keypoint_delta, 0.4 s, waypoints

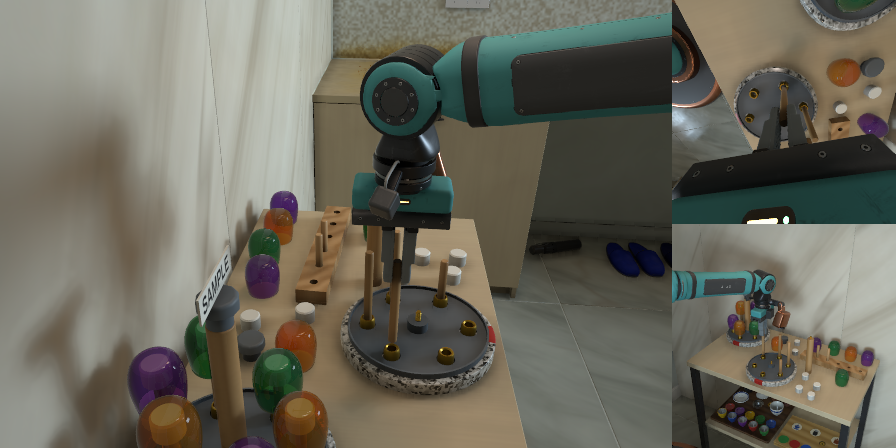R 76 377 579, 0 100 0, -99 0 11, 10. Camera 1316, 0 47 88, 100 0 0

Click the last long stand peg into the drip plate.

R500506499491500502510500500
